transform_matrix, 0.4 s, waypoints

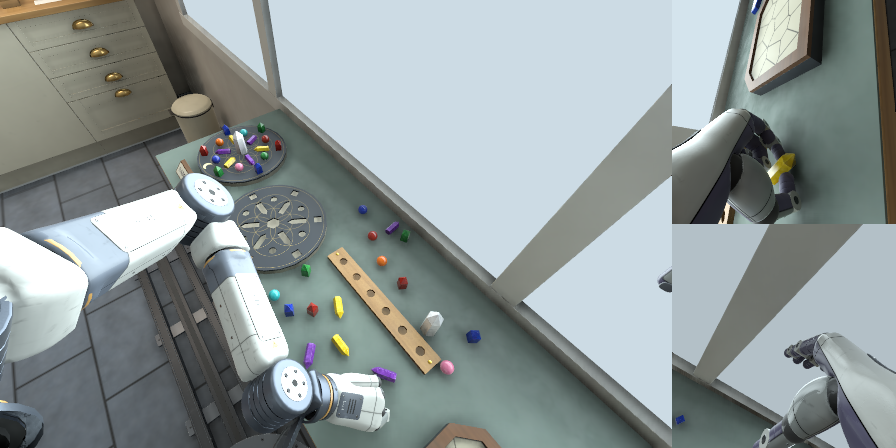R 640 -63 396, 0 0 -100, 100 0 0, 96, tips 15 -12 123, 21 106 124, 4 106 125, -13 107 122, -28 104 102. L 358 51 -2, 30 18 -94, -60 80 -4, 7, tips 17 -29 106, 18 -59 107, 6 -44 68, -10 -41 61, -21 -40 55. Camera 276 11 632, 35 49 -79, 81 -59 -1
right matrix: 0.000 1.000 0.000 0.640 1.000 0.000 0.000 -0.063 0.000 0.000 -1.000 0.396; gripper: 0.096; thumb: 0.015 -0.012 0.123; index: 0.021 0.106 0.124; middle: 0.004 0.106 0.125; ring: -0.013 0.107 0.122; little: -0.028 0.104 0.102
left matrix: -0.744 -0.599 0.295 0.358 -0.574 0.800 0.178 0.051 -0.343 -0.037 -0.939 -0.002; gripper: 0.007; thumb: 0.017 -0.029 0.106; index: 0.018 -0.059 0.107; middle: 0.006 -0.044 0.068; ring: -0.010 -0.041 0.061; little: -0.021 -0.040 0.055

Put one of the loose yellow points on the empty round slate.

right matrix: 0.000 1.000 0.000 0.641 1.000 0.000 0.000 -0.063 0.000 0.000 -1.000 0.395
left matrix: -0.791 -0.529 0.309 0.367 -0.507 0.848 0.154 0.080 -0.343 -0.035 -0.939 0.035; gripper: 0.006; thumb: 0.018 -0.029 0.105; index: 0.018 -0.057 0.106; ring: -0.010 -0.042 0.060
